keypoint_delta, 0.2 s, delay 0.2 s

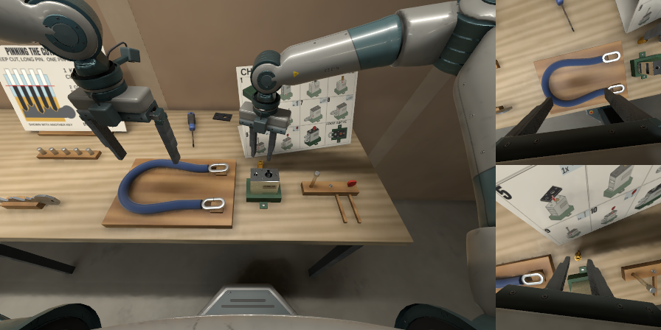R 45 442 415, 0 100 0, 94 0 -35, 42. L -242 334 308, 0 100 0, 100 0 -9, 128. Base. Head 0 50. Camera 517, 0 77 64, 100 0 0

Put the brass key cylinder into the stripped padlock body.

R501512499499500502499501502 L500500500500500500500500500
